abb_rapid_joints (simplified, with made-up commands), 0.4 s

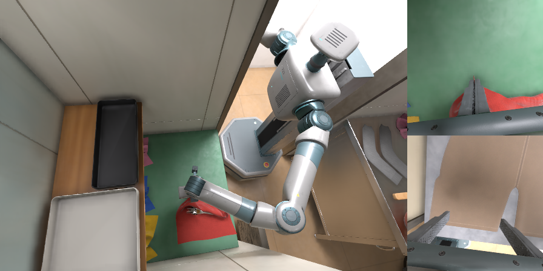R joints 93 51 -83 124 97 -97 74, 492 -239 930, 0 0 -100, 0 -100 0, 128. L joints 95 58 -105 92 92 -79 -57, 619 434 816, -1 0 -100, -100 0 1, 2. Torso joints 612. Base. Camera 697 551 1850, -16 -38 -91, -98 14 12
T_ROB_R: MoveAbsJ [93.2,50.9,-83.2,124.3,96.9,-96.5,73.9], v10, fine, tool0;
T_ROB_R: g_MoveTo 128.0;
T_ROB_L: MoveAbsJ [94.9,58.2,-105.0,91.9,92.4,-79.2,-57.1], v10, fine, tool0;
T_ROB_L: g_MoveTo 2.1;
Set_torso [612.0];
Set_base [0.0,0.0,0.0];

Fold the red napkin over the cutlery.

T_ROB_L: MoveAbsJ [95.9,55.6,-103.9,87.6,93.5,-81.5,-62.5], v80, fine, tool0;
T_ROB_L: g_MoveTo 3.1;
